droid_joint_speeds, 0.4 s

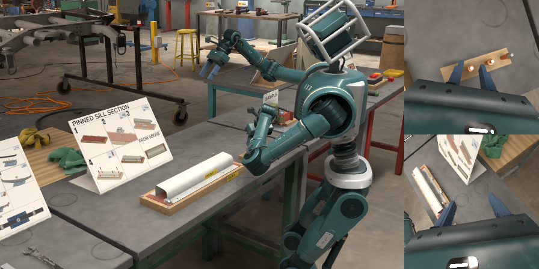R joints 85 44 -48 94 -98 91 9, 558 -194 351, 49 38 -78, 60 -80 -1, 74. L joints 50 4 -76 113 -146 87 36, 336 -146 65, 30 -45 -84, -84 -54 0, 35. Torso joints 418. Base. Camera 178 1793 816, 19 -92 -35, -98 -20 -1

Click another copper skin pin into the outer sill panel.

[0.00, 0.00, 0.00, 0.00, 0.00, 0.00, 0.00, 0.33, -0.06, 0.04, -0.07, -0.04, -0.08, -0.12, -0.02, 0.68, 0.000, 0.000, 0.000, 0.000]
